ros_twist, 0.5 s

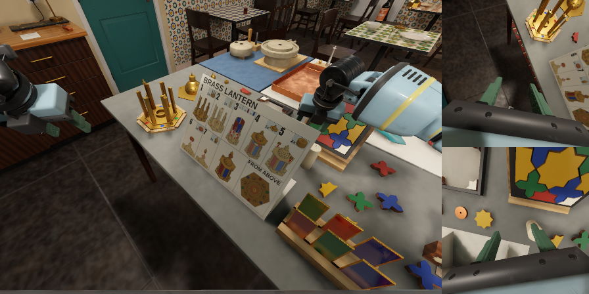R 630 -287 151, 20 -2 -98, -37 -93 -6, 64. L 478 334 287, 42 8 -91, 19 -98 1, 55. Base. Head 0 47. Camera 172 0 557, 68 0 -73, 0 -100 0

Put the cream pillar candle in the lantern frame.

right_twist: {linear: {x: -0.044, y: -0.026, z: 0.000}, angular: {x: 0.08, y: 0.12, z: -1.24}}
right_gripper: {position: 0.064}
left_twist: {linear: {x: 0.000, y: 0.000, z: 0.000}, angular: {x: 0.00, y: 0.00, z: 0.00}}
left_gripper: {position: 0.055}
cmd_vel: {linear: {x: 0.000, y: 0.000}, angular: {z: 0.000}}
head: {pan: 0.00, tilt: 0.00}
